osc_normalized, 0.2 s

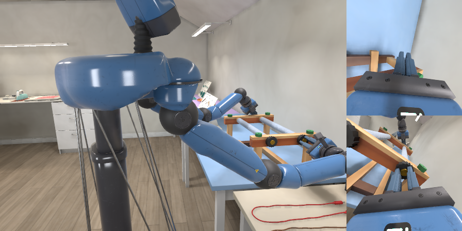R 736 -89 1007, 24 97 0, 69 -17 71, 20. L 850 403 1012, 67 15 -73, 74 -18 65, 6. Base. Camera -129 -803 1371, 30 93 -23, 95 -32 -3

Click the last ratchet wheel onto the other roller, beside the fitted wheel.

[0.007, 0.023, 0.000, 0.000, 0.000, 0.000, 1.00, -0.008, -0.022, -0.005, 0.000, 0.000, 0.000, 0.83, 0.000, 0.000, 0.000]
